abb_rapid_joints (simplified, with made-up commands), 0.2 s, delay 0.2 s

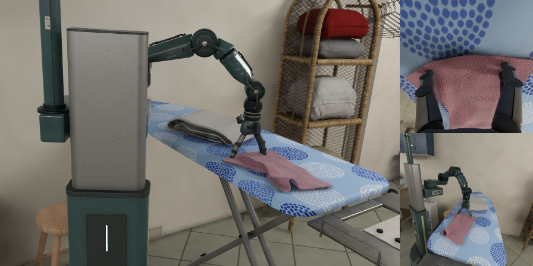R joints 18 75 62 76 0 42 -28, 168 -445 916, 0 0 -100, 41 -91 0, 106, tips 0 -65 122, 10 64 123, -10 64 123. Torso joints 788. Camera -1167 -163 1385, 95 -8 -29, -6 -100 6
MoveAbsJ [18.2,75.3,61.6,76.1,-0.1,42.1,-27.7], v10, fine, tool0;
g_MoveTo 105.9;
Set_thumb [0.0,-65.3,121.7];
Set_index [9.7,63.8,122.7];
Set_middle [-9.7,64.3,122.6];
Set_torso [788.1];

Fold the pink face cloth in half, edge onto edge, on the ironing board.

MoveAbsJ [14.0,74.9,60.7,79.0,-0.4,40.5,-28.2], v150, fine, tool0;
g_MoveTo 98.3;
Set_thumb [0.0,-62.3,122.7];
Set_index [9.7,61.7,123.8];
Set_middle [-9.7,61.3,123.5];
